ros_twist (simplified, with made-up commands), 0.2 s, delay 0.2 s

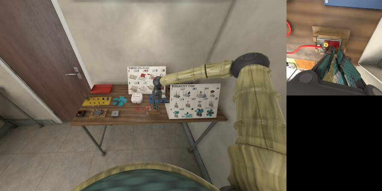R 700 -168 72, -28 7 -96, -26 -97 1, 10. Camera 134 -8 709, 75 -7 -66, -9 -100 0

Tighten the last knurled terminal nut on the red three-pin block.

twist: {linear: {x: 0.021, y: 0.021, z: 0.000}, angular: {x: -0.01, y: -0.02, z: -1.75}}
gripper: {position: 0.000}
